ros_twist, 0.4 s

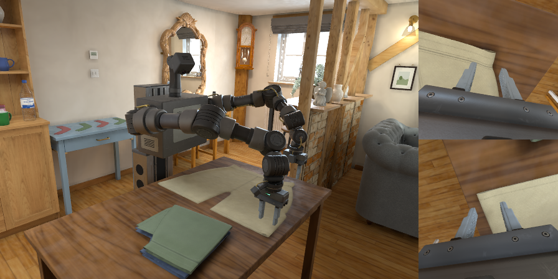R 675 -195 64, -3 0 -100, -99 11 3, 46. L 611 249 69, -2 -1 -100, 100 -8 -2, 46. Base. Camera 995 -1053 612, -55 79 -28, 82 57 3

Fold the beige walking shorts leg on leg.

right_twist: {linear: {x: 0.004, y: 0.002, z: -0.007}, angular: {x: 0.00, y: 0.01, z: -0.02}}
right_gripper: {position: 0.046}
left_twist: {linear: {x: -0.005, y: 0.007, z: -0.016}, angular: {x: 0.00, y: 0.03, z: -0.05}}
left_gripper: {position: 0.046}
cmd_vel: {linear: {x: 0.000, y: 0.000}, angular: {z: 0.000}}
